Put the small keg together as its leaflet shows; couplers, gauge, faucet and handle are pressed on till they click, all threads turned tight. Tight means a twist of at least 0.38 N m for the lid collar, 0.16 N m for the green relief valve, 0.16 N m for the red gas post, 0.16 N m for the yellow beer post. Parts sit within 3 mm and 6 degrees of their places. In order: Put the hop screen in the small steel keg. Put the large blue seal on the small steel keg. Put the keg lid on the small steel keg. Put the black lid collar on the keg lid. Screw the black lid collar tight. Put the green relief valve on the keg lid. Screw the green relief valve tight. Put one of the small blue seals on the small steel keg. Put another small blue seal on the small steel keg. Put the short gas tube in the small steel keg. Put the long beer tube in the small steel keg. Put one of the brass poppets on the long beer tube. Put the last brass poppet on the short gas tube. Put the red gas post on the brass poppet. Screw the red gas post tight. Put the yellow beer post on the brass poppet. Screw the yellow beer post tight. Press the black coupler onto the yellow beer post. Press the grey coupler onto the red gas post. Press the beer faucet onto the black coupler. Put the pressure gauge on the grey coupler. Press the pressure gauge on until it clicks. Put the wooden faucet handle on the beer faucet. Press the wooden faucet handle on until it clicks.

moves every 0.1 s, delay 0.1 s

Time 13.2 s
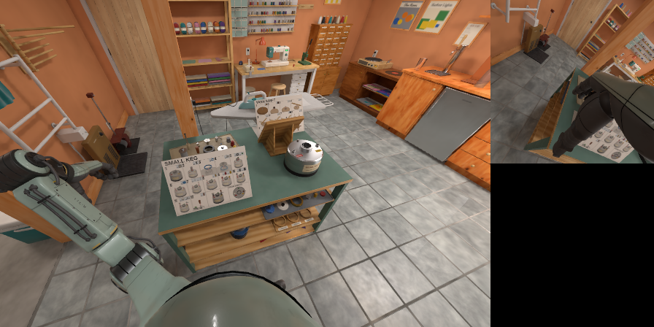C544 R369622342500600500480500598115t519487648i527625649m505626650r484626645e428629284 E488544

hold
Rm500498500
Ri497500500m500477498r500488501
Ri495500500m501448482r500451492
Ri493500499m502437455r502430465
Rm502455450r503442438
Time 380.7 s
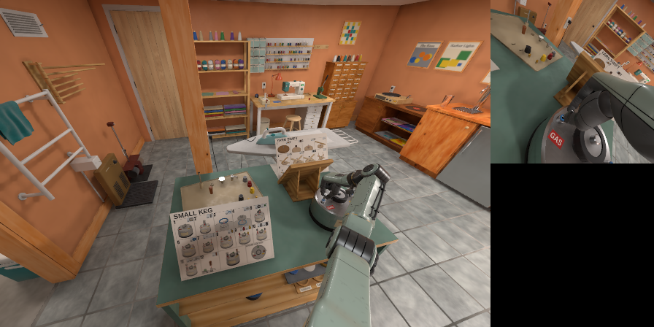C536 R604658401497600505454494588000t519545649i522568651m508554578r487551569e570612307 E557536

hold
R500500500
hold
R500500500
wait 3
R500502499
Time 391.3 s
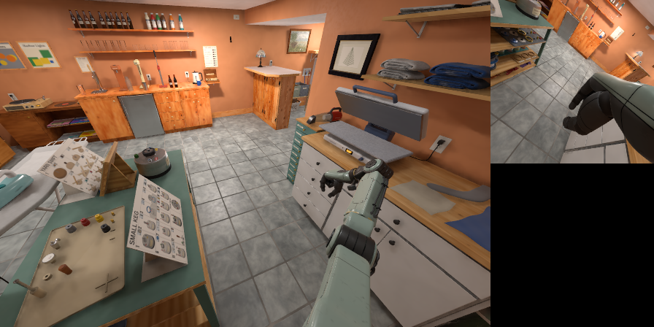C536 R604652401497600505454494588009t519536649i521577650m508552590r487548580e570611308 E557536

B490500544
R498500500 B489499550
R499500500 B488499556
B487499560
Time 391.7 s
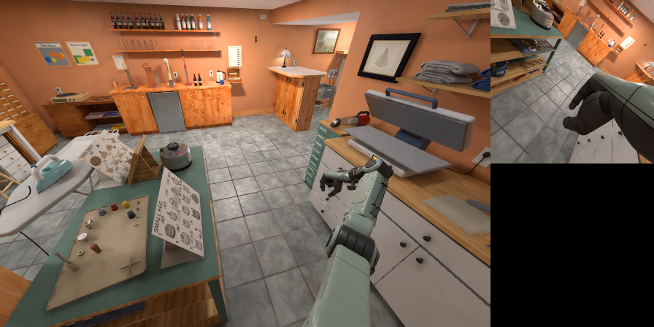C536 R603652401497600505454494588009t519536649i521577650m508552590r487548580e570611307 E557536

B486499563
R499499500 B485499565
B485499565
B485499565
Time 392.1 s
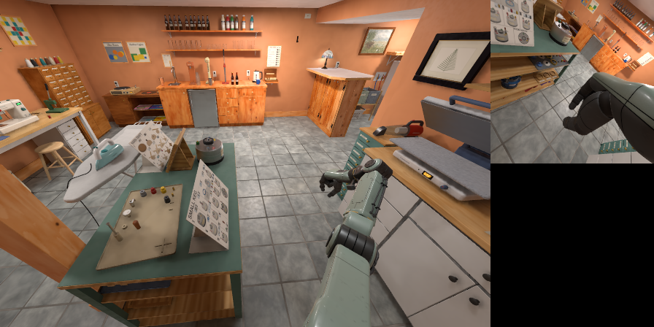C536 R603652401497600505454494588009t519536649i521577650m508552590r487548580e570611308 E557536

R500500499 B486499563
B486499560
B487499555
B489499550
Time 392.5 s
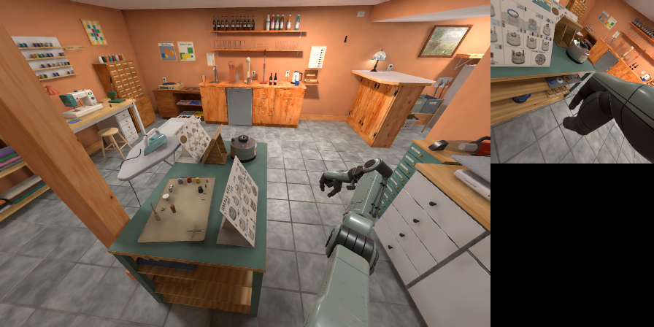C536 R603652401497600505454494588009t519536649i521577650m508552590r487548580e570611308 E557536

B491499543
R502500500 B492499534
B493500525
R502500499 B496500517
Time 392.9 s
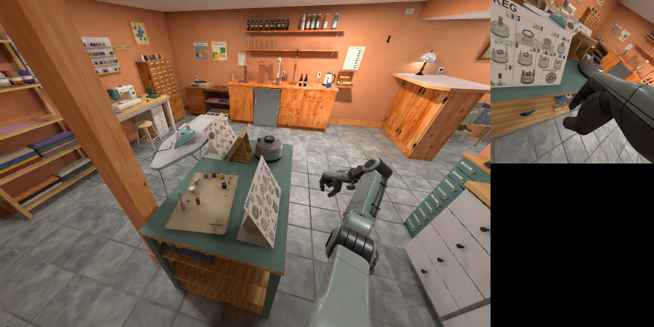C536 R603652401498600505454495588009t519536649i521577650m508552590r487548580e570611308 E557536

R502500498 B498500509
hold
hold
hold
